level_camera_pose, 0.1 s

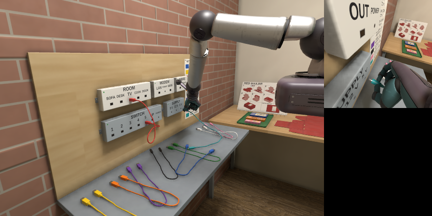R 137 300 1115, -37 88 29, 61 0 79, 1, tips 18 34 107, 19 55 109, 6 45 62, -10 44 56, -22 42 50. Base. Camera 1278, -1 24 97, 100 4 0
R534575529463588529561500579001t500500500i500500500m500500500r500500500l500500500 B500500500

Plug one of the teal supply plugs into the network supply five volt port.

R534575530462587530561500579000t501512494i502486490r500500499
